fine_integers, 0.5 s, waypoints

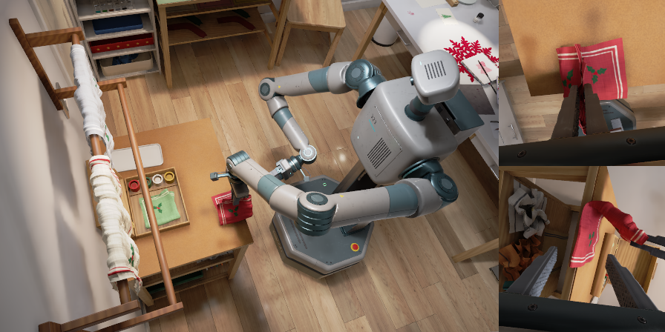R 477 -98 33, 91 18 -38, 37 7 93, 79. L 603 -46 108, 0 12 -99, -2 -99 -12, 9. Base. Camera 899 432 1448, -26 -40 -88, -93 34 13
47710,-9792,3277,13614,16602,11152,7915,60335,-4600,10835,-30208,245,29,926,0,0,0

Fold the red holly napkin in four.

47791,-9695,3211,13601,16612,11144,7915,60552,-8402,8335,-28344,201,-79,613,2,-35,-1
